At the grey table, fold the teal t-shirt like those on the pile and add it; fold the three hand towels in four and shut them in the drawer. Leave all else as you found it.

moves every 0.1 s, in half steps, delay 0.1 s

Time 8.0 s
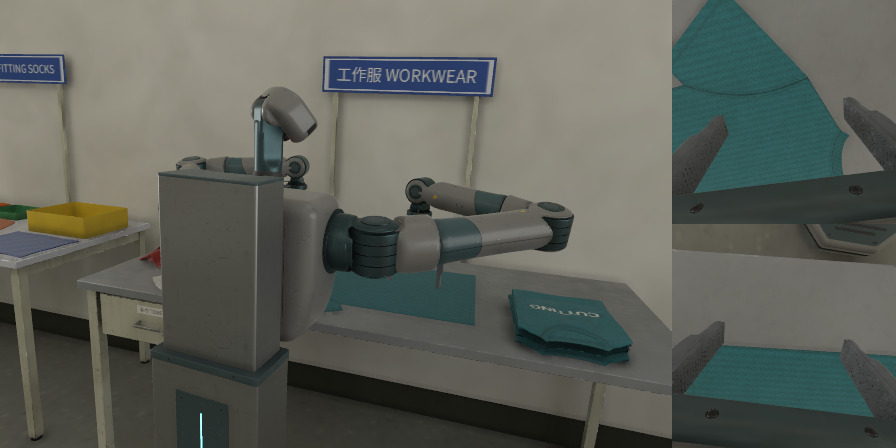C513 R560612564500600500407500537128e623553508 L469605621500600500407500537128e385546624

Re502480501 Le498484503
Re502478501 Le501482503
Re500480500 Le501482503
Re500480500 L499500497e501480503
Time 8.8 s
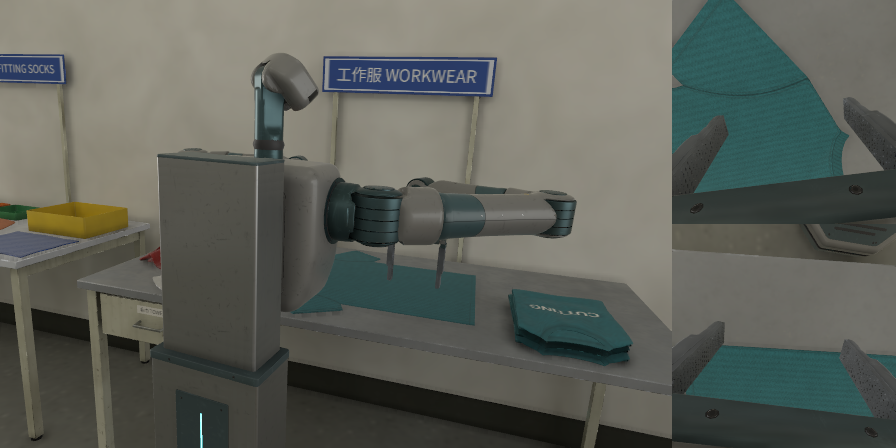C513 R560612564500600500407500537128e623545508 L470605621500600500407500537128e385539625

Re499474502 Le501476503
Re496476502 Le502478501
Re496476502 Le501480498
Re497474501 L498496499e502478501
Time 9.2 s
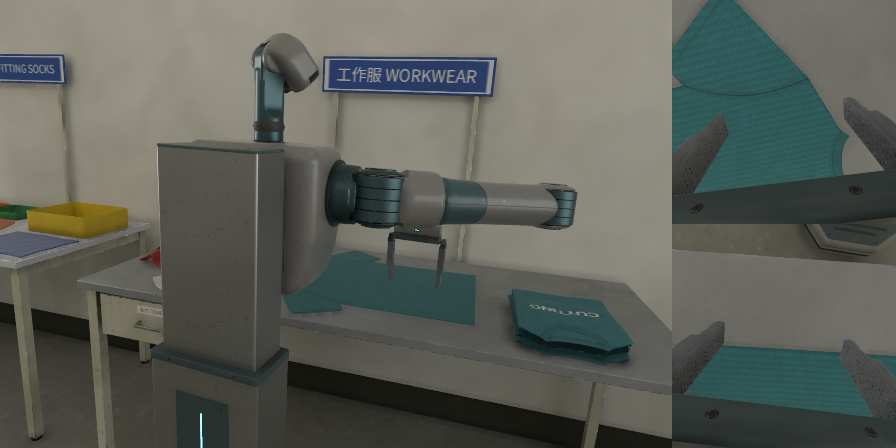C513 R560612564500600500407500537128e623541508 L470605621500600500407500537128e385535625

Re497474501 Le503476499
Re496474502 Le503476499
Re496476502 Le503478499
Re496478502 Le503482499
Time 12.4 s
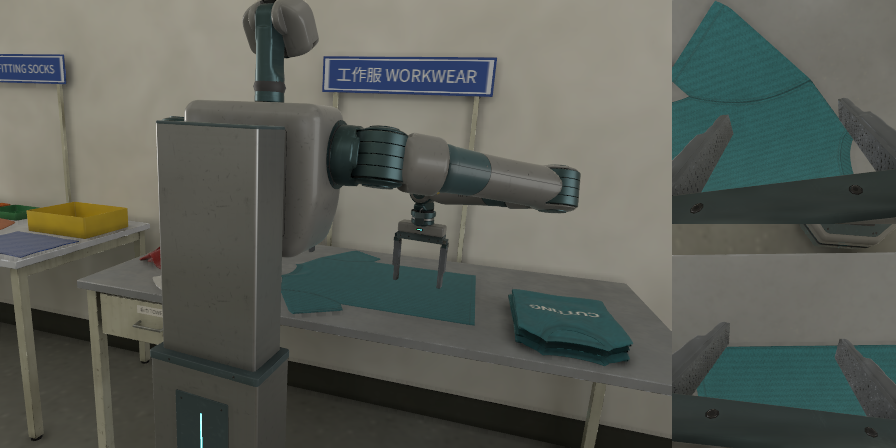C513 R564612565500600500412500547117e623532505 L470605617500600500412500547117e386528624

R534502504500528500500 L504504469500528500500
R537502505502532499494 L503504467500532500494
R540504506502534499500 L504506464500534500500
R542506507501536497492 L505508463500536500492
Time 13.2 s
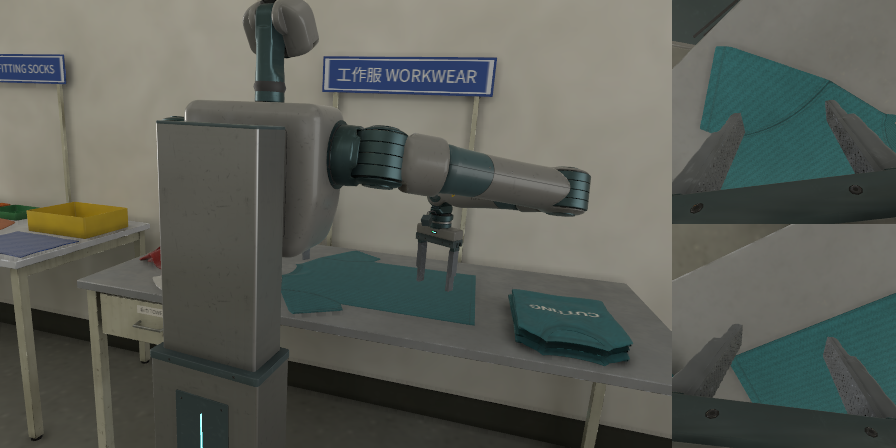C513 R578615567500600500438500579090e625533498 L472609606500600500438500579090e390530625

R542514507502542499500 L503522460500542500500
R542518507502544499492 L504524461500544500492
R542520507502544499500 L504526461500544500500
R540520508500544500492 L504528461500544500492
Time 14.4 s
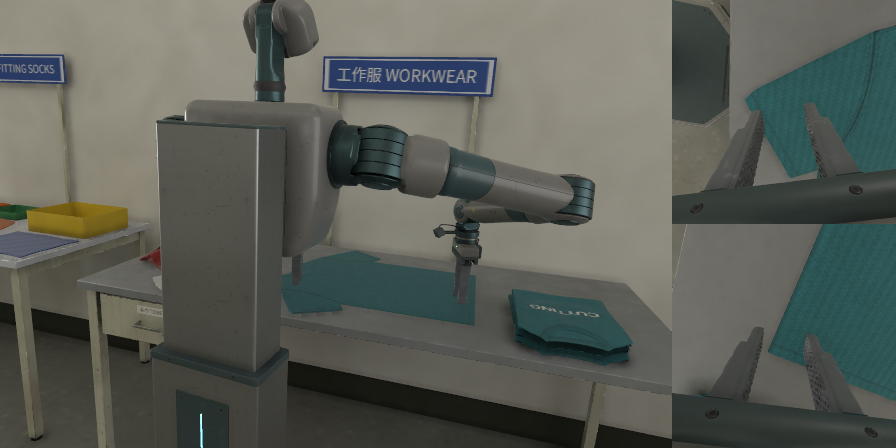C513 R598627572500600500511500599045e625537494 L475625588500600500511500599045e401539625

R524526507500534500500 L499534473500534500500
R522526504502530499500 L498534476499528498500
R520530503 L499536478499520498500
R516532505 L499540480
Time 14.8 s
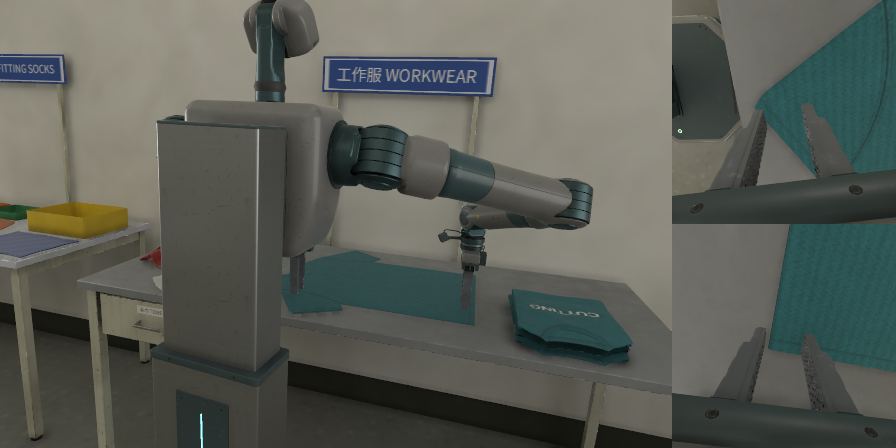C513 R603632573500600500529500596040e624539494 L475631584500600500528500596040e403543624

R514536504 L500544482e512528493
R511538503 L499544485
R508534502 L498538488
R507528501 L499532489
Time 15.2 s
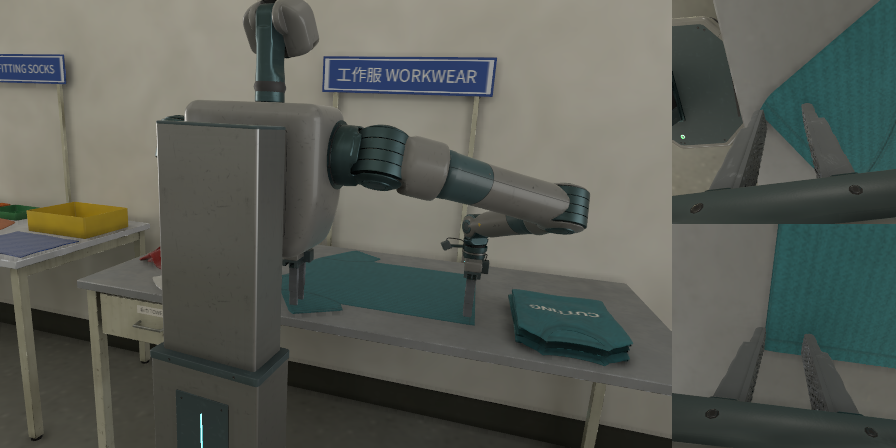C513 R605639574500600500529500596040e623542496 L475639581500600499530500595040e405547623

R503516501 L498520492
R500506500
hold
R499498498499502498500
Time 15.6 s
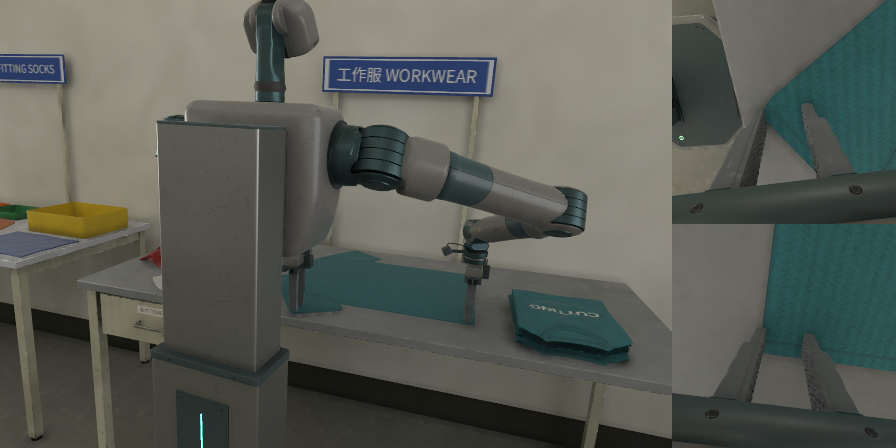C513 R606642574500600500529500596040e623543496 L475641580500600500530500595040e406550622

hold
hold
R497496499500500500500
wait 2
L496498497
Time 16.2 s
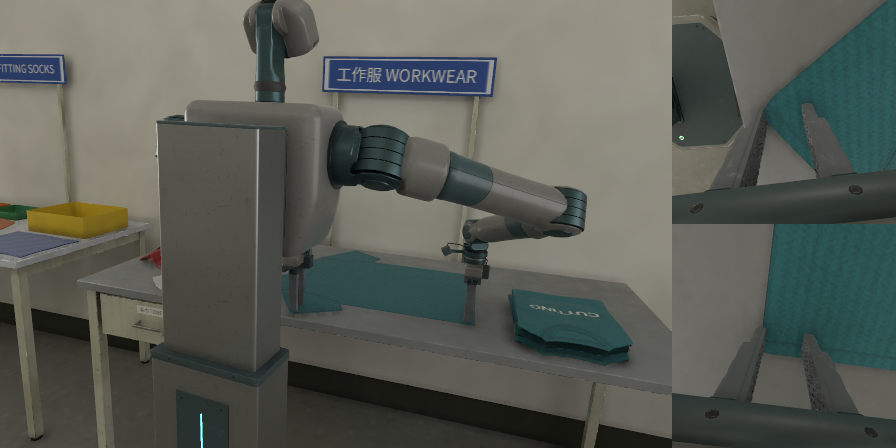C513 R606642574500600500530500595040e623543496 L475641580500600500530500595040e406550622

hold
hold
L497498499
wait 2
R499500498 L498500501
R499502498 L498504501
R499506498 L498506501
R499508498 L498508501
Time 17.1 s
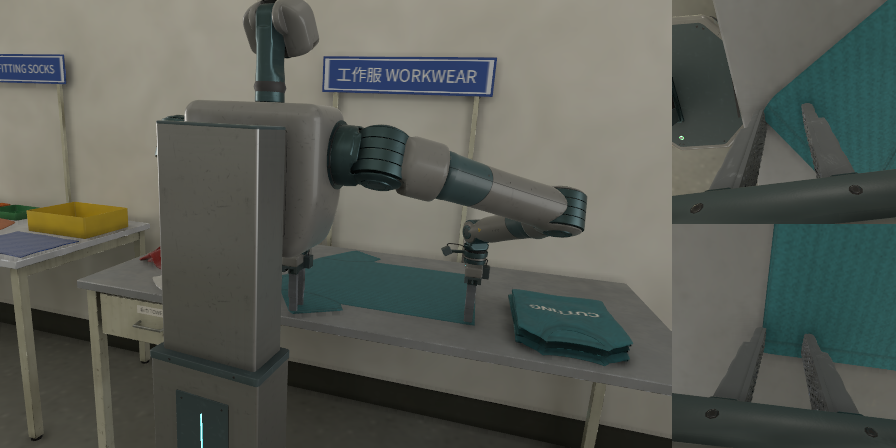C513 R606642574500600500530500595040e623543496 L475642580500600500530500595040e405550622

R499508498 L499510503
R499508498 L499510503
R499508498 L499508503
R499506498 L499506503
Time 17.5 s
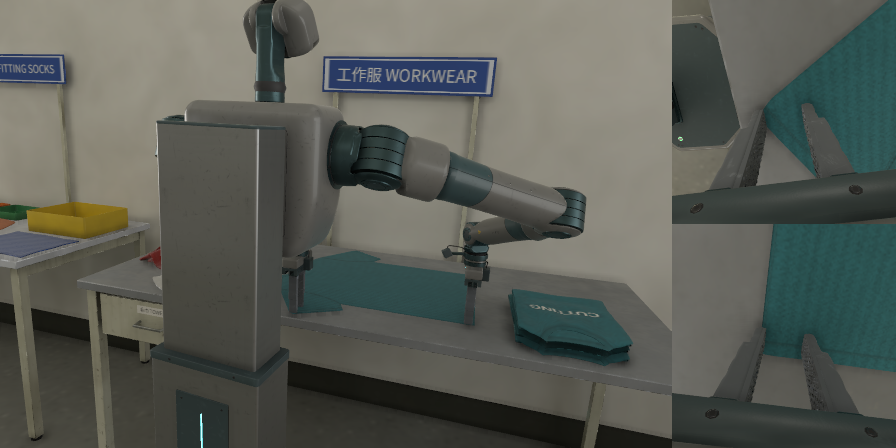C513 R606644574500600500530500595040e623544497 L475644581500600499530501595040e405551622

hold
hold
R499502498500500500492 L498502501500500500492
hold
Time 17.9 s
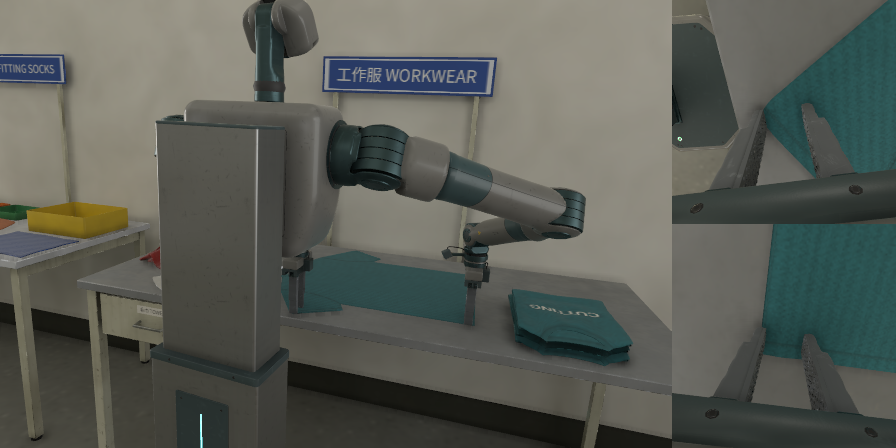C513 R606644574500600500530500596040e623544497 L475644581500600499530500595037e405551622

hold
hold
R496502497498500501495 L497502499500500500495
hold
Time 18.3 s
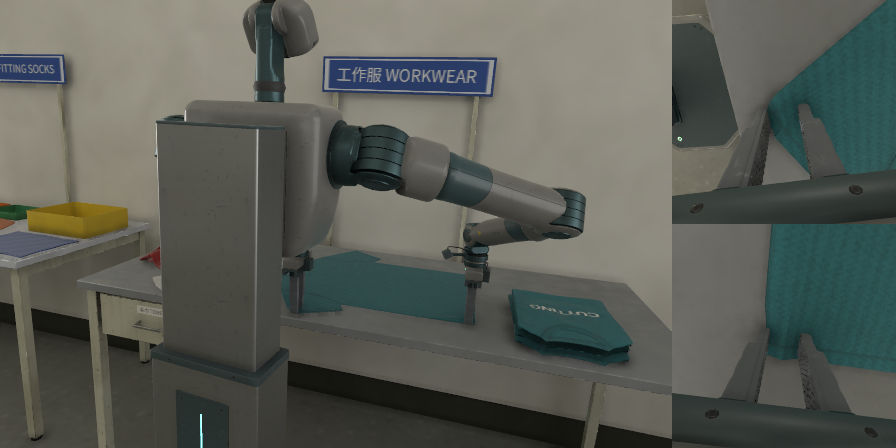C513 R606644574500600500530500596032e623544496 L475644581500600499530500595032e405551622

hold
hold
R498502496500500500493 L497502499500500500493
hold
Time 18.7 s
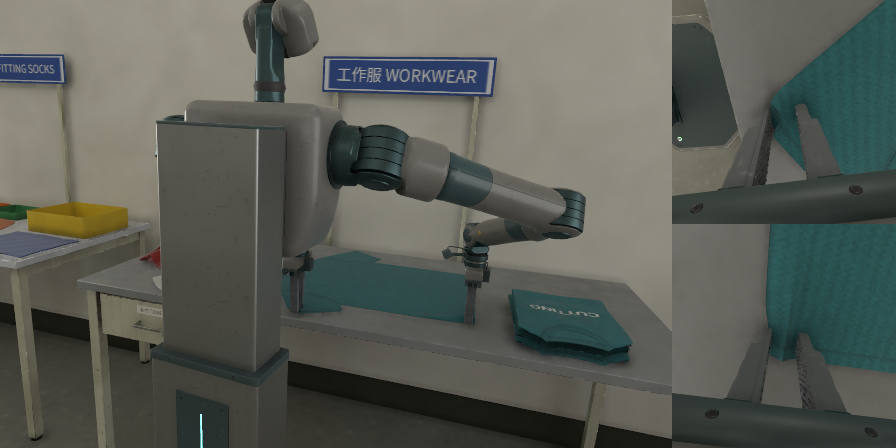C513 R606644574500600500529500596020e623544497 L475644581500600499530500595020e405551622

R498502496500500500494 L497502499500500500494
hold
R496502497498500501495 L497502499500498500495
hold
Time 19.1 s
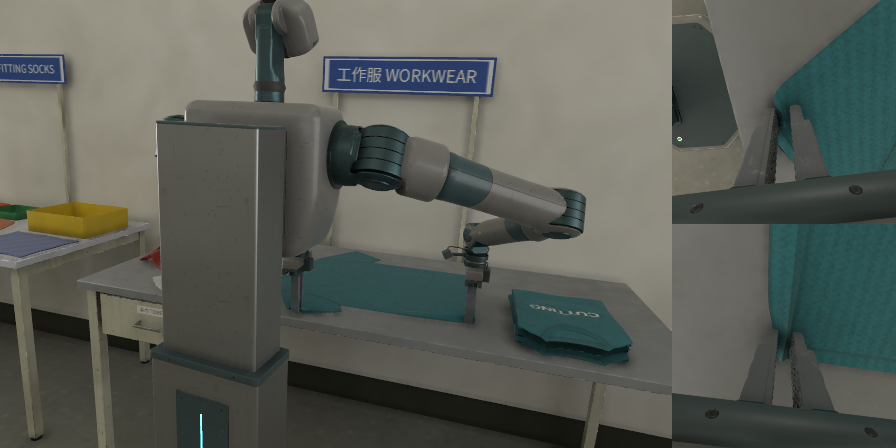C513 R606644574500600500529500596010e623544496 L475644581500600499530500595010e405551622

hold
hold
R498504496500500500497 L497502499501500502497
hold
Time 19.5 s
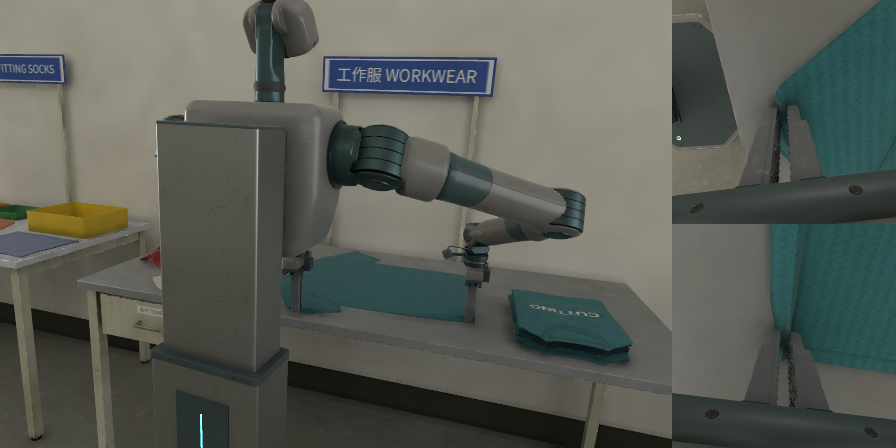C513 R606644574500600500529500596005e623544497 L475644581500600500529500596005e405551622

hold
hold
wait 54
R496496493 L495496496
R493488488 L494488489
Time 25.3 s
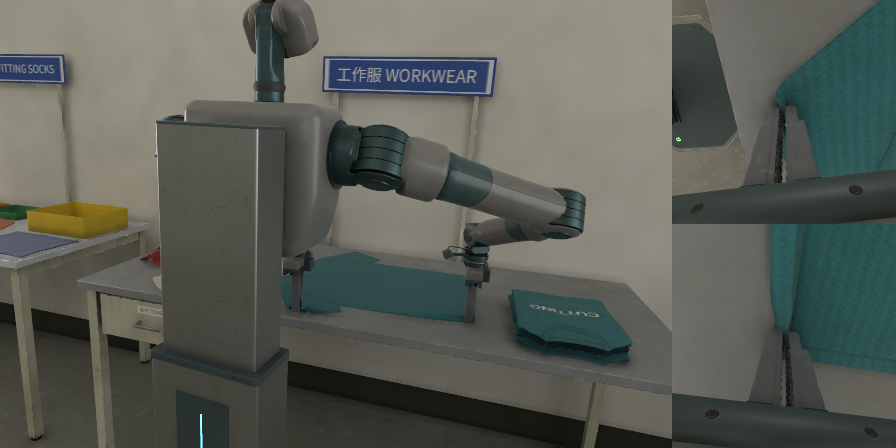C513 R606644574500600500529500596005e623544496 L475644581500600500529500596005e406551622

R492482481 L492482481
R491478475 L491478475
R488482468 L488484468
R485488463 L486490465
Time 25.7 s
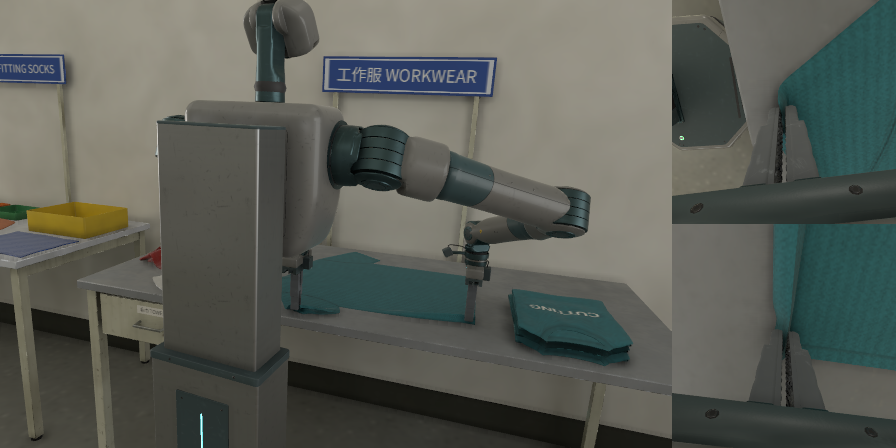C513 R605642571500600500529500596005e623543494 L475641579500600500529500596005e406550622

R485494458 L484496457
R484496454 L484496454
R484496449 L482498449
R482496446e505488468 L481498447
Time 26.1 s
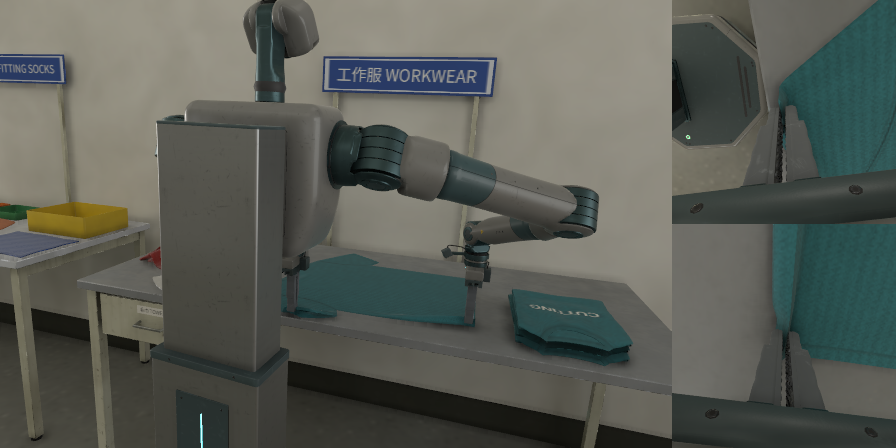C513 R603641563500600500529500596005e625541487 L472640570500600500529500596005e407553621

R480496445 L480498445
R480496445 L481498444e517520493
R481498447 L482498446
R483498450 L483500450
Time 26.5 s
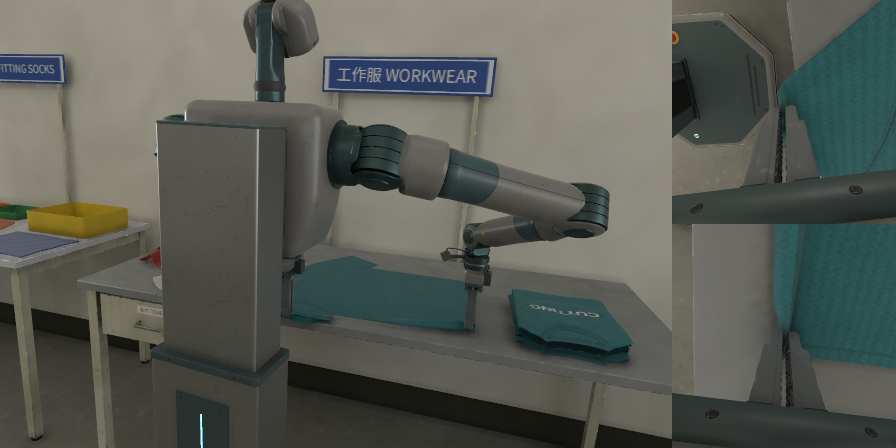C513 R600640553500600500529500596005e626539480 L469640561500600500529500596005e410558620

R486498457 L484500457
R487498466 L487500466
R490498478 L490498478
hold
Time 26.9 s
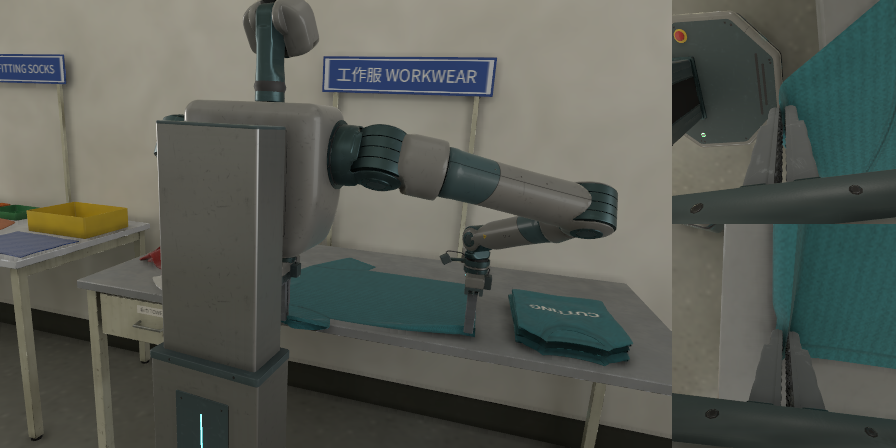C513 R598640548500600500529500596005e626538476 L467640555500600500529500596005e412561618

hold
L499500498
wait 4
R496496497
hold
R496496497
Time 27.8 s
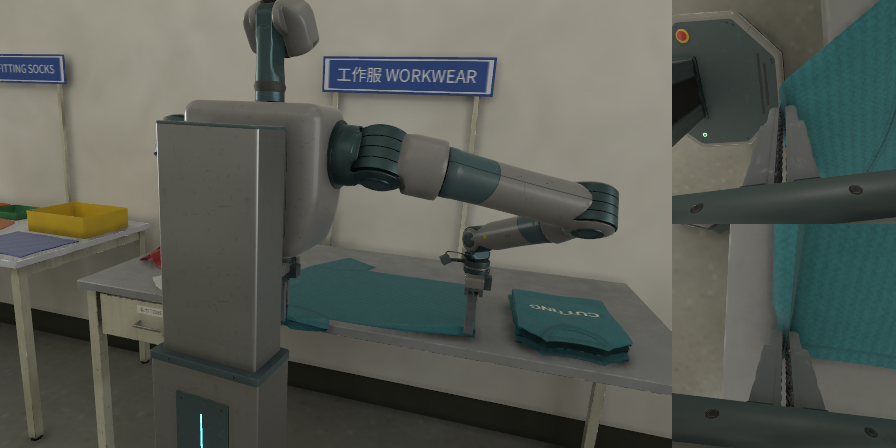C513 R598640547500600500529500596005e626538474 L467640555500600500529500596005e412561618

hold
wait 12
R498494501 L498492501
R498492501497500499500 L498484505
R499488503 L500474509
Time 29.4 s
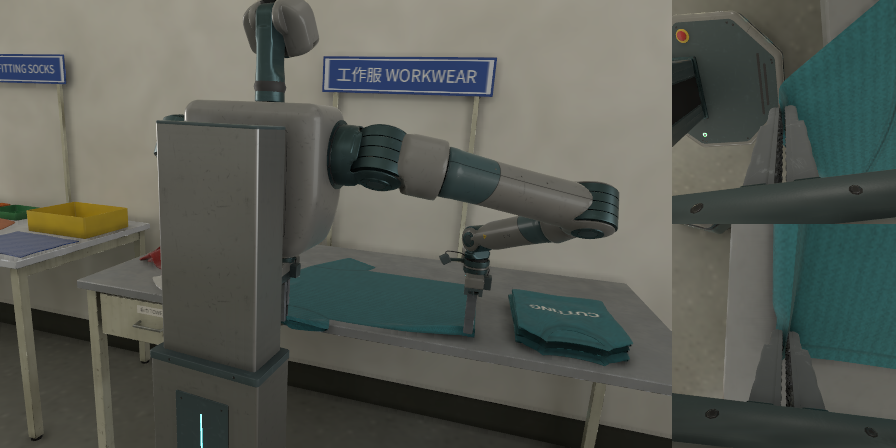C513 R598640547500600500529500596005e626538475 L467639555500600500529500596005e412561618

R497488504 L502470512497500499500
R498486505498500501500 L503466514
R498486505496500502500 L502462517
R501484506 L504458520498502501500
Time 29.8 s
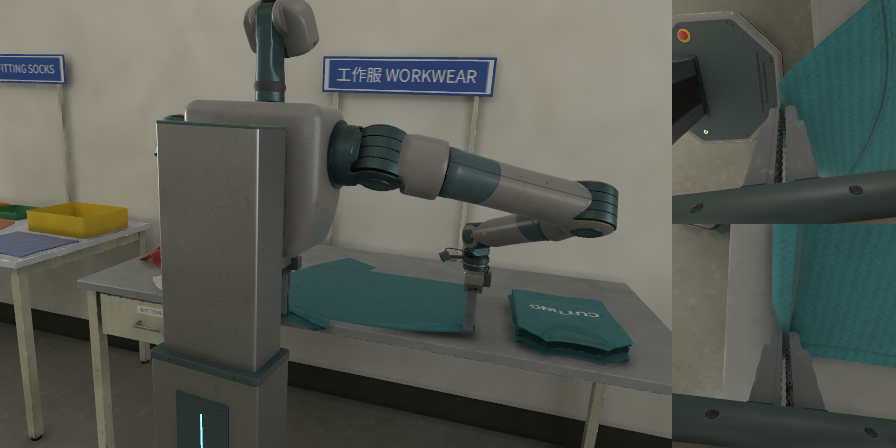C513 R598638548499600498529502596005e626537476 L468634558500600499529501596005e411556620

R501484506496500500500 L505456522
R501482506496500500500 L507454526496500502500
R500482509494500501500 L508454528
R500480509494500501500 L508454532
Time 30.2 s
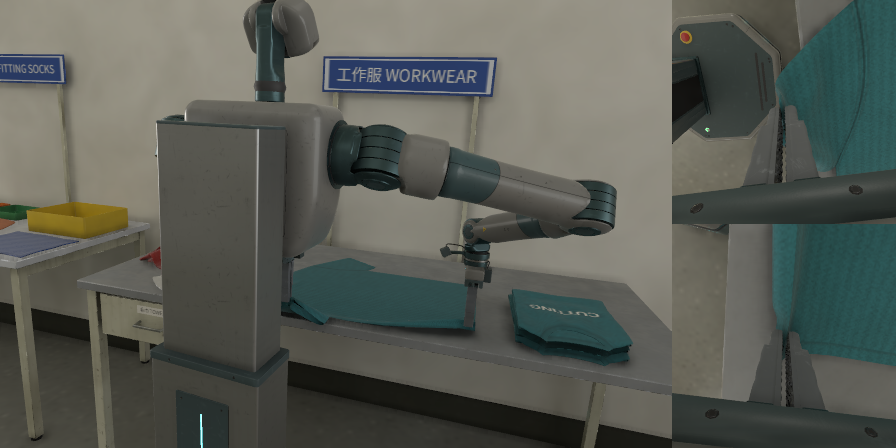C513 R598636549499600496529504596005e626537477 L469627561499600498530503595005e411550622

R501482511494500501500 L510452536497500499500
R502482512494500501500 L509452538e484442513
R502482512495500503500 L511454542496500502500
R503482514492500502500 L512456544496500502500
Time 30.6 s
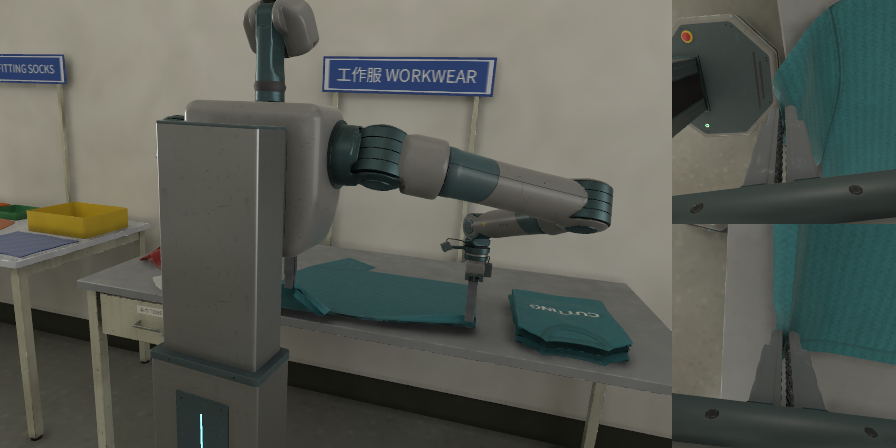C513 R599633551498600492529509595005e626537481 L471618569499600496530504595005e408539625

R503484514492500502500 L514456547494500501500
R504486516490500503500 L514456552494500501500
R502486517488500504500 L515456558494500501500
R505484518486500503500 L517456561494500501500
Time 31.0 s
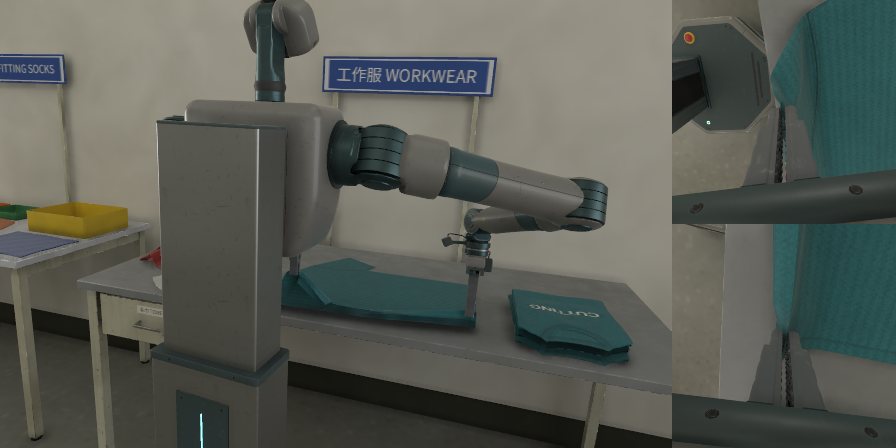C513 R600631554495599486529515595005e626537486 L474611577498600492530508595005e404531626

R503484519486500503500 L519456565494500501500
R503486519486500503500 L520460567495500503500
R504488520486500503500 L521466568495500503500
R505488522486500503500 L521472568494500501500
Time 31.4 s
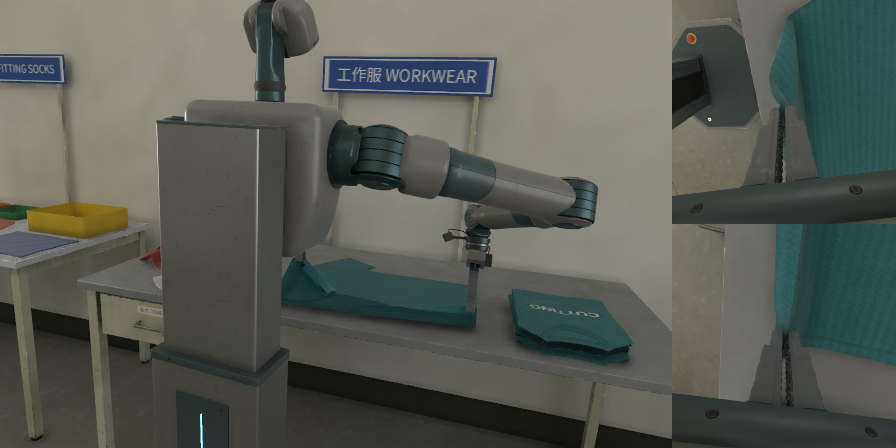C513 R601629558493597478529523593005e625538493 L478604589496599488530512595005e402525627

R505490522487500505500 L520480571492500502500
R506494520486500503500 L520490571492500502500
R504498520484500504500 L520500571492500502500
R504502520484500504500 L520512571494500501500
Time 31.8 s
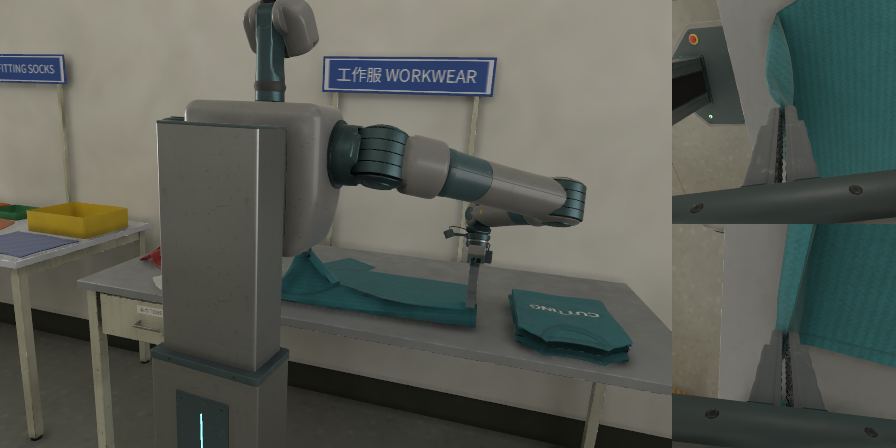C513 R602628562491595469528532591005e623539502 L482602601495598483529518594005e402524627

R505504522484500504500 L520520571494500501500e521510500
R505506522484500504500 L520526571494500501500
R504508520484500504500 L519530569493500504500
R503508519484500504500 L518534568493500504500
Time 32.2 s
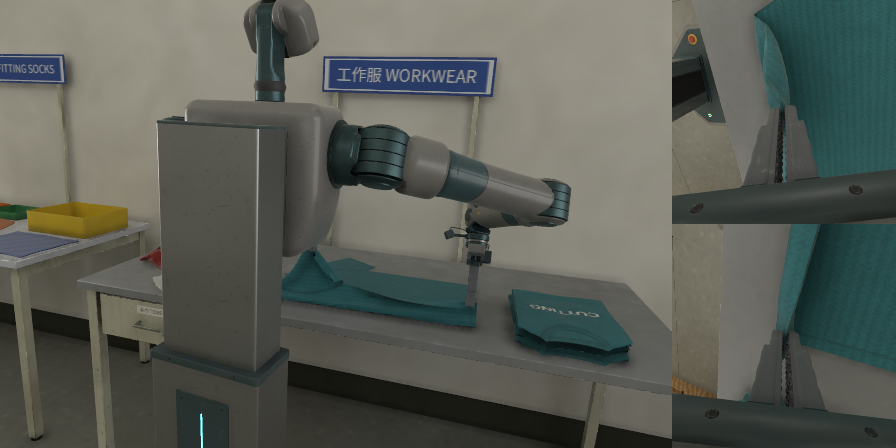C513 R603629566488591460527542587005e619541511 L485606614494597478529523593005e406526627

R503508519486500503500 L518536563495500503500
R502508517486500503500 L517538557494500501500
R503508514488500504500 L514536552496500500500
R503508514490500503500 L512538548496500500500
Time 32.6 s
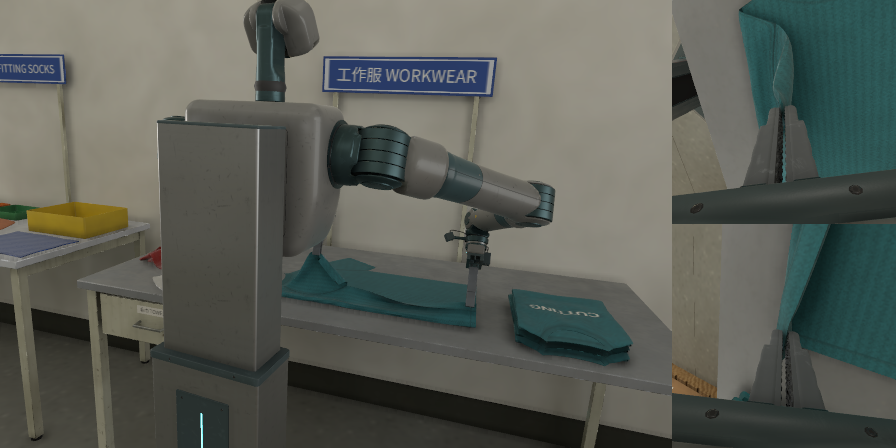C513 R604631569485587453526550583005e615544520 L489613624492596474529528592005e412531627

R502508512490500503500 L512540544496500502500
R499510512492498502500 L511542542
R501510511492500502500 L511544537498500501500
R500510509494500501500 L508544536498500501500e541524492
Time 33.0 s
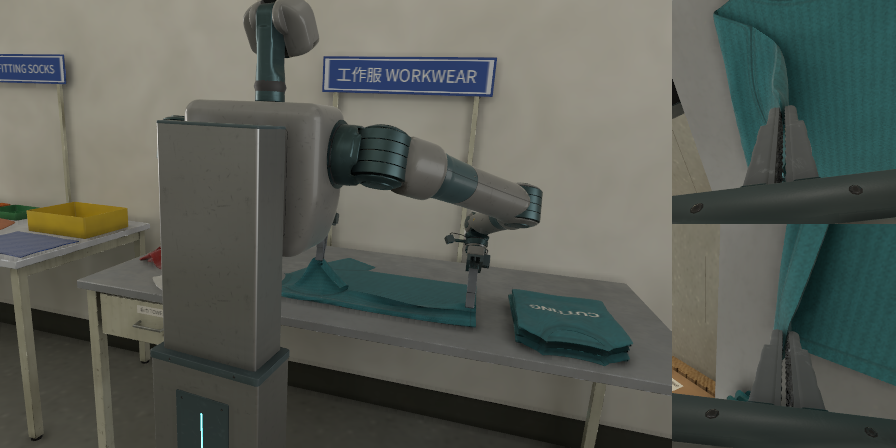C513 R605633571484584448525555580005e611546526 L491620632491595471529530591005e418536626

R502508508494500501500 L508544532497500499500e541522492
R501508506494498501500 L506544528e541526492
R501508506494500501500 L506542524498500501500
R498508505494500501500 L505542522
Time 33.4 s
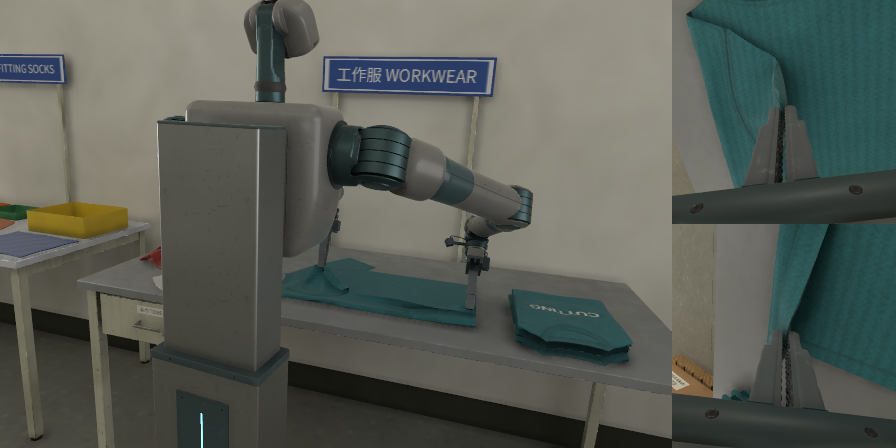C513 R606635573483581445524558578005e608548531 L493628637491595469528532590005e424540624

R500506504496500500500 L505540518498500501500
R498506505496498500500 L504536516
R499504503496500500500 L503532514
R499504503496500500500 L501528511500500500500
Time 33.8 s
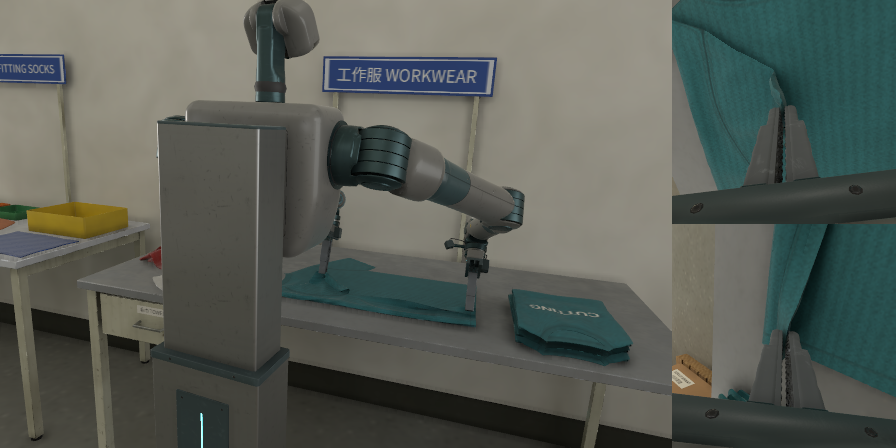C513 R606636574482580443523560576005e605549534 L494634640490594468528534590005e428544623

R498502501 L499524507
L500514504
hold
hold
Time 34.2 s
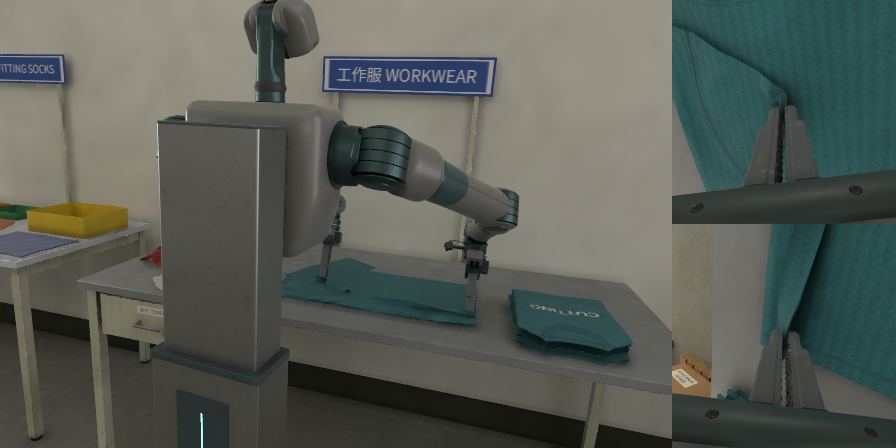C513 R606637574482579441524561575005e603550536 L494638642490594467528534590005e432547621

hold
hold
R497498499500500500510 L497498499500500500510
hold
hold
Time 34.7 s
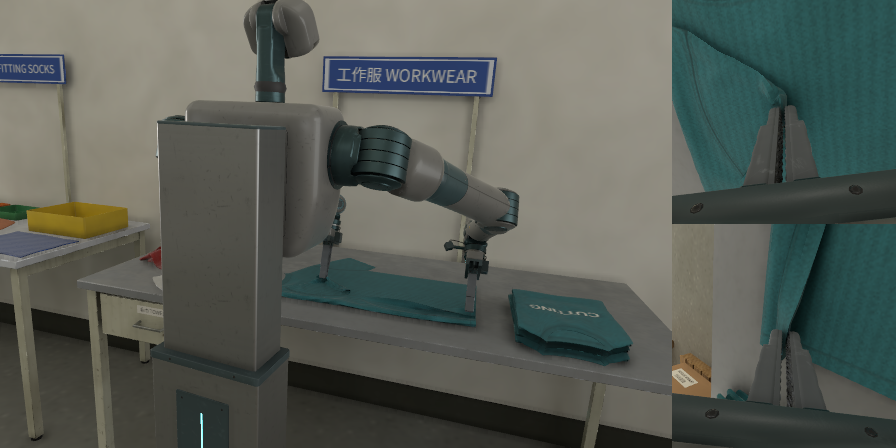C513 R606637574482579441523561575015e603550536 L494638642490594468528534590015e432547621

hold
R498496496500500500513 L496498497500500500513
hold
hold
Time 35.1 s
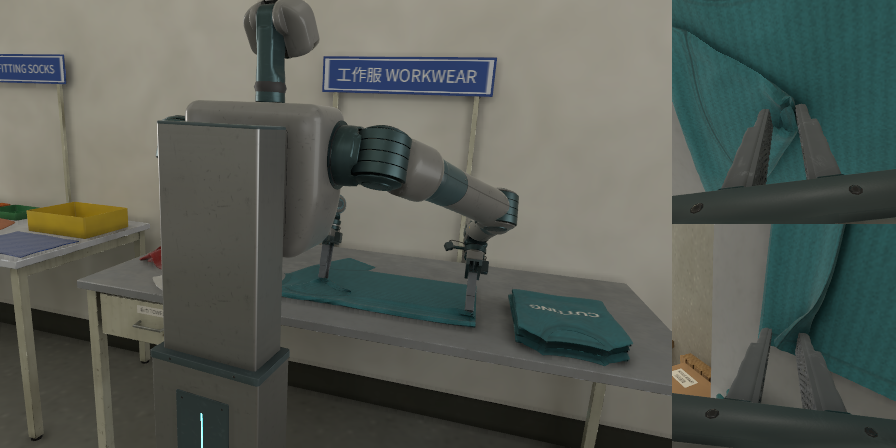C513 R606637574482579441523562575028e603550536 L494638642490594468528534590028e432547621

hold
R497498499
hold
R497498499502500499500 L498498501502500499500
R499500503508500498500 L500500504505500497500
R500500509513500495500 L502502508510500497500
